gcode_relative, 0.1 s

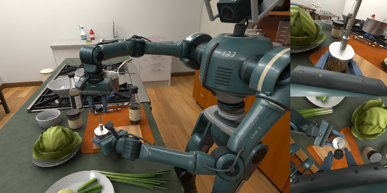R 577 -74 171, 0 -1 -100, 91 -42 0, 36. L 580 -82 33, 37 -87 -31, -92 -39 0, 55. Base. Camera 628 543 513, -33 -84 -44, -93 37 -1

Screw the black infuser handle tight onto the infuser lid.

T2 G91 G1 X0.0 Y0.0 Z0.0 A0.0 B0.0 C0.0 S40.0
